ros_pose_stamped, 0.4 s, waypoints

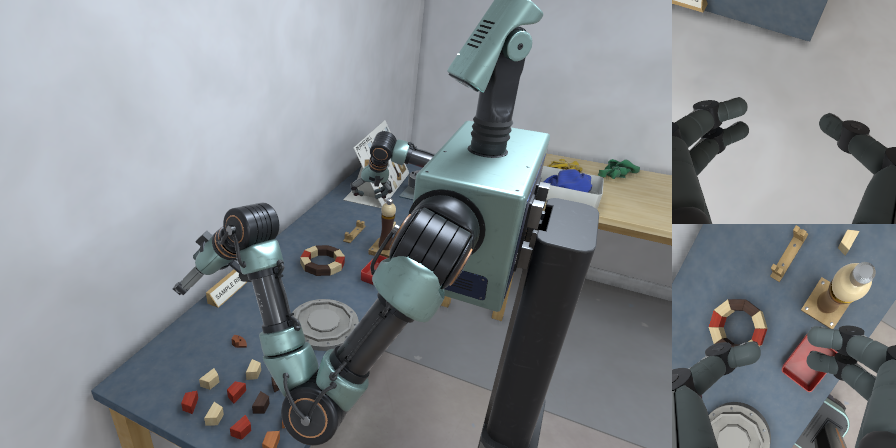R 493 -524 285, 29 -30 -91, -82 -57 -7, 37, tips 0 -28 129, 12 26 130, -12 26 131. L 533 277 455, 72 -4 -69, -11 98 -17, 61, tips 0 39 138, 12 -38 139, -12 -38 139. Base. Camera -75 843 1028, 39 -77 -50, -89 -46 2
right_pose: {position: {x: 0.4931, y: -0.5243, z: 0.2849}, orientation: {x: 0.864, y: -0.457, z: 0.203, w: 0.067}}
right_gripper: {position: 0.0367}
right_thumb: {thumb_x: 0.0000, thumb_y: -0.0276, thumb_z: 0.1293}
right_index: {index_x: 0.0115, index_y: 0.0262, index_z: 0.1304}
right_middle: {middle_x: -0.0115, middle_y: 0.0262, middle_z: 0.1306}
left_pose: {position: {x: 0.5325, y: 0.2766, z: 0.4552}, orientation: {x: -0.086, y: 0.916, z: -0.057, w: 0.387}}
left_gripper: {position: 0.0605}
left_thumb: {thumb_x: 0.0000, thumb_y: 0.0393, thumb_z: 0.1378}
left_index: {index_x: 0.0115, index_y: -0.0382, index_z: 0.1387}
left_middle: {middle_x: -0.0115, middle_y: -0.0385, middle_z: 0.1386}
base: {forward: 0.0000, left: 0.0000, turn_left: 0.000}

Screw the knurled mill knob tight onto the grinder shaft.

finished: true
